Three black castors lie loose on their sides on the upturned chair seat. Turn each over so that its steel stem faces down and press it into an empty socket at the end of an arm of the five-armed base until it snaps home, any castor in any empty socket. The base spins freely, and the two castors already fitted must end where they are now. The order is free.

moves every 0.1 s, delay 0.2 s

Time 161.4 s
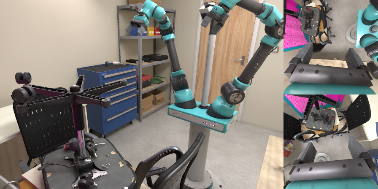C518 R485498552446575460427483566094 L589496513451586512576535555094

hold
R500503497
R501508493
R502517485499501501500
R503525478499501502500
R503533471499501502500
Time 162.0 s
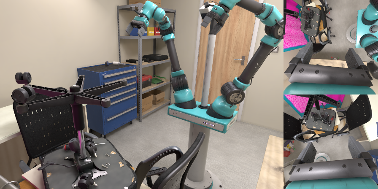C518 R485502549446574460428483567094 L589495513451586512576535555094

R504537467499501503500
R504541464499501503500
R504541464498501502500
R504541464498501502500
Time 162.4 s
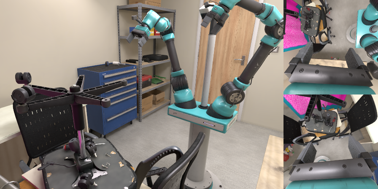C518 R487518535442571460429481568094 L589495513451586512576535555094

R505542463499500502500
R504542463499500502500
R504542464498500503500
R504541465498500503500
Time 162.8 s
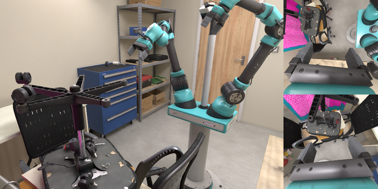C518 R488536518440569459431480569094 L589495513451586512576535555094

R504541464498500502500
R503542464498500502500
R503542464498500502500
R502542465498500502500
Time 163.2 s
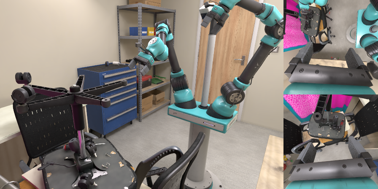C518 R490554503437565458432480570094 L589495513451586512576535555094

R501541465497500502500
R500542464497500502500
R498542464497500502500
R495541465497499502500
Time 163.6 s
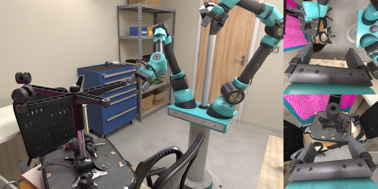C518 R490573487435562456432480571094 L589495513451586512576535555094

R493541466497499502500
R489542466496499502500
R485540467495499501500
R480540469496499500500
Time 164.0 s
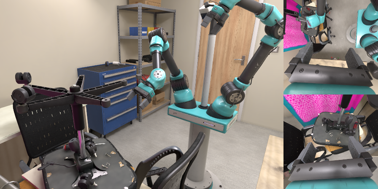C518 R487592471434557452432481571094 L589495513451586512576535555094

R478540470496499500500
R475539472495499501500
R473540473495499501500
R472540474495499500500
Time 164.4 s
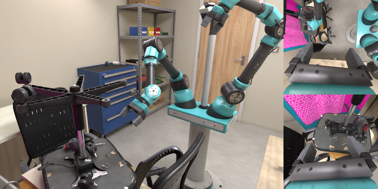C518 R478609458434554448432486571094 L589495513451586512576535555094

R471539474494499500500
R470539475494499500500
R470540475494499500500
R470539475494499500500
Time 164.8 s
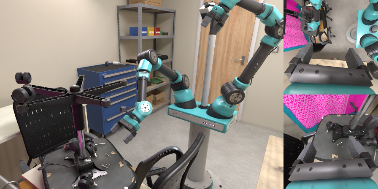C518 R465627447435550443431491571094 L589495513451586512576535555094

R469540476495499500500
R472535478495499500500
R475531481495499500500
R480524485496500500500
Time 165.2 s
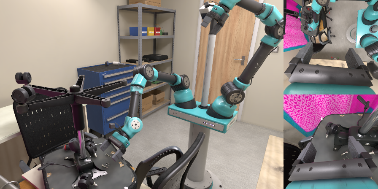C518 R453645436436545438430497571094 L589495513451586512576535555094

R486516489497500500500
R492507494
hold
hold
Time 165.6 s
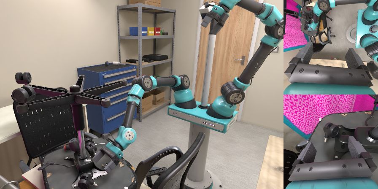C518 R446653432436543436429500571094 L589495513451586512576535555094

hold
R500500500
R499501499500499501500
R497502496502497501500
R493504492504494502500
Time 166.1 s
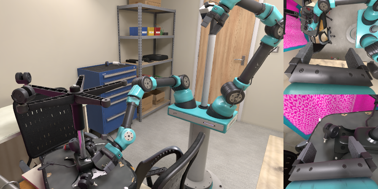C518 R446653432436542436429500571094 L589495513451586512576535555094

R488506487505490504500
R486510484507488505500
R485511482507489505500
R486510483505492504500
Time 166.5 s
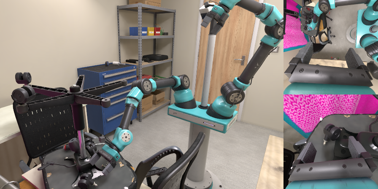C518 R442655427442544432422492562094 L589495513451586512576535555094

R487510484502495502500
R489508485
R491506488
R494505490
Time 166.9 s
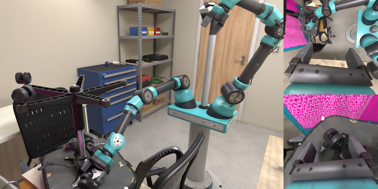C518 R436660420447546429416485553094 L589495513451586512576535555094

R496504494
R498503497
hold
hold
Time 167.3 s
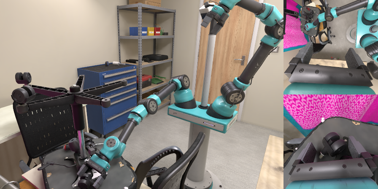C518 R434662417447546429416485553094 L589495513451586512576535555094

hold
hold
R500501500500500500495
R500501500500500500460
R500501500500500500460
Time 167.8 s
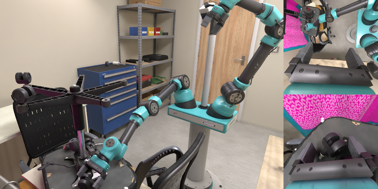C518 R434662417447546429417485553094 L589495513451586512576535555094

R500500500500500500460
R500501500500500500490
R499500500500500500460
R500500500500500500490
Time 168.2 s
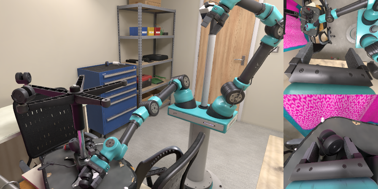C518 R434662417447546429416485553065 L589495513451586512576535555094

R500500500500500500460
R500500500500500500490
R500500500500500500490
R500500500500500500490
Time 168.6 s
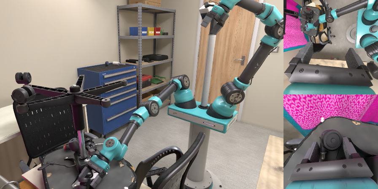C518 R434662417447546429416485553065 L589495513451586512576535555094

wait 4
R501498501
R504497503500501500500
R507496506500502500500
R511495507500502499500
R515494510499504498500
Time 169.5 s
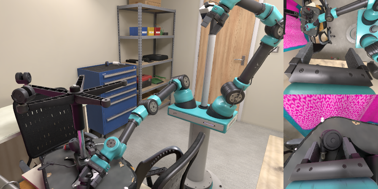C518 R435662418446546430417485554065 L589495513451586512576535555094

R520494513498506497500
R525494516497508496500
R527495517495509494500
R527497517493510492500
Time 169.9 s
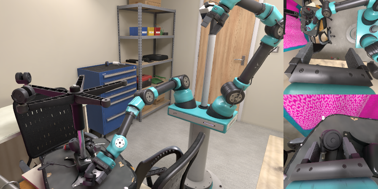C518 R442659422442546433421489560065 L589495513451586512576535555094

R526499518492511491500
R524499518491512490500
R523499518490513490500
R523501518490513489500
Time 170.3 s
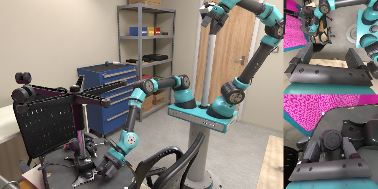C518 R454658430438546437431505572065 L589495513451586512576535555094

R521503518490512489500
R519504519489511490500
R518505518490510491500
R513504514492508492500
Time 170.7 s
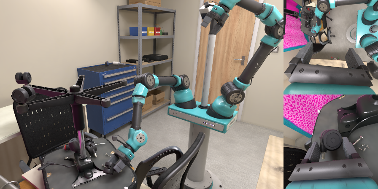C518 R463659438434546441447527580065 L589495513451586512576535555094

R508503510494506495500
R504502506497504497500
R502501502499501499500
hold
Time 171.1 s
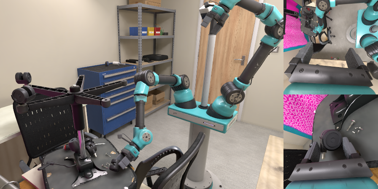C518 R469660443432546443459541582065 L589495513451586512576535555094

hold
R500502499
R500504499500500500512
R500503500
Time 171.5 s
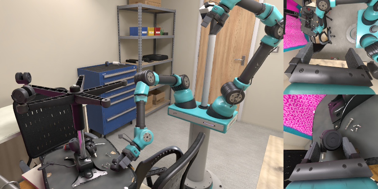C518 R469661444432546443460542581065 L589495513451586512576535555094

hold
hold
hold
R502500502
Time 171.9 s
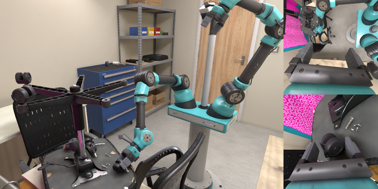C518 R469661443432546443460542581076 L589495513451586512576535555094

R504497504
R507494506
R509491508500500500517
R512486510
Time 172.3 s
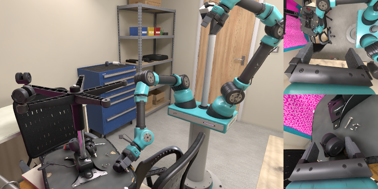C518 R470661445432546443460542581077 L589495513451586512576535555094

R513483511
R512484510
R509489508
R505493505
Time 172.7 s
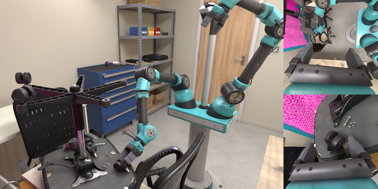C518 R475655448432546443460542581094 L589495513451586512576535555094

hold
R500500500
hold
hold
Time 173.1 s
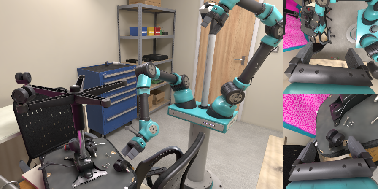C518 R477652451432546443460542581094 L589495513451586512576535555094

R497499502502503497500
R494498505503506494500
R491496508505508491500
R488496511506511488500
R488495512505512487500
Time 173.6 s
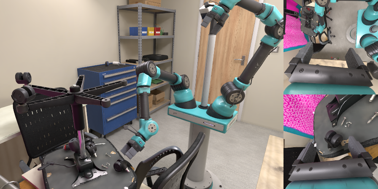C518 R475651453432554450470541586094 L589495513451586512576535555094

R487495513504513487500
R487495512503513487500
R487495512502513486500
R487494513501514487500
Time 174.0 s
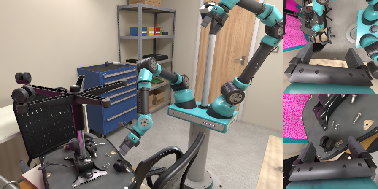C518 R469649458437570466495539592094 L589495513451586512576535555094

R487494513500515488500
R488494512500515489500
R487494512500516489500
R487494512499516489500
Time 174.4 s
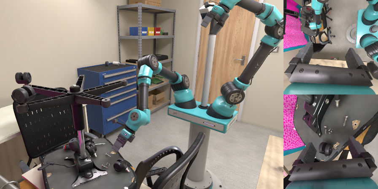C518 R463647464445581479522538590094 L589495513451586512576535555094

R488494511499515490500
R491495509500512492500
R494497506498512493500
R496498503490525494500
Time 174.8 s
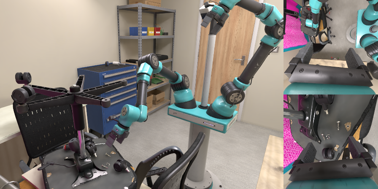C518 R458644468455589489546534582094 L589495513451586512576535555094

R498500501483539495500
R500501500480545495500
R501500500478546495500
R500499500478547496500
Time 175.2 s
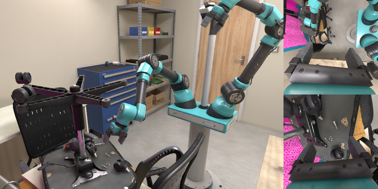C518 R457644469457590491581542541094 L589495513451586512576535555094

R500500500479547495500
R500501500478546495500
R500500500478546495500
R500500500478546495500
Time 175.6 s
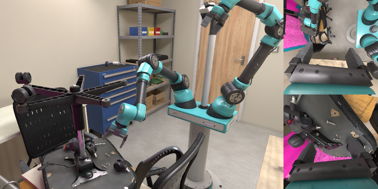C518 R457644469457590491586537464094 L589495513451586512576535555094

R500500500479546495500
R500500500479546495500
R500500500478546495500
R500500500478546495500
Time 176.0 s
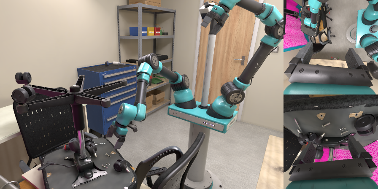C518 R457644469457590491541510409094 L589495513451586512576535555094

R500500500478547495500
R499500501482540495500
R494501504490524495500
R487502507497512493500
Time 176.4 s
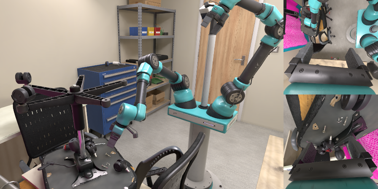C518 R457644469457590491476479405094 L589495513451586512576535555094

R479503511500509490500
R474503514499510487500
R472503515497510485500
R474503514495509485500
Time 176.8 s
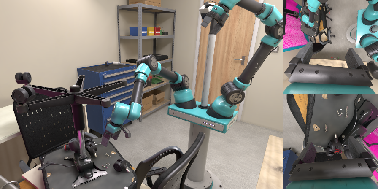C518 R449645474470595494457481412094 L589495513451586512576535555094

R475503513493508485500
R476502512491507485500
R476502510489506486500
R477502510488505487500
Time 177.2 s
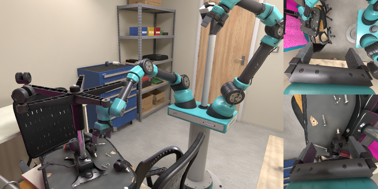C518 R438646480491599486442484420094 L589495513451586512576535555094

R478502510487504488500
R480501508488503490500
R486501506491502493500
R491500503493502495500
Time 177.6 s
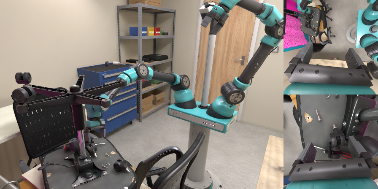C518 R428647484507595469434481427094 L589495513451586512576535555094

hold
hold
hold
hold
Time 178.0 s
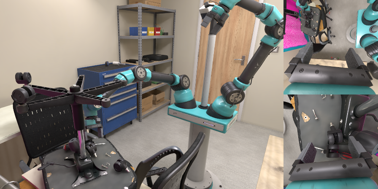C518 R426647485510592463432479429094 L589495513451586512576535555094

R498505497503501501467
R496510493506502501500
R496513490508503501500
R496513490508504501500
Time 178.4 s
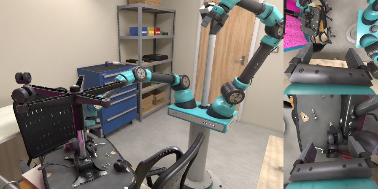C518 R425649484509594467431482430082 L589495513451586512576535555094

R497514492506503501500
R499515494
R501513497501501500500
R503511500
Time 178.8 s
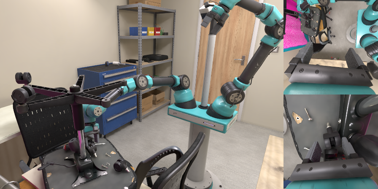C518 R424655480507596474429487431061 L589495513451586512576535555094

R504509502
R504510501
R503510499
R502510499
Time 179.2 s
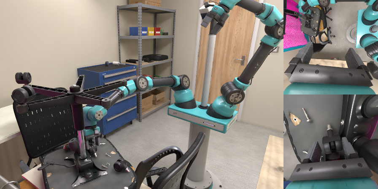C518 R425660481507597475428487432061 L589495513451586512576535555094

R502508499
R501506499501500499460
R501506499501500499460
R501505500501499499460
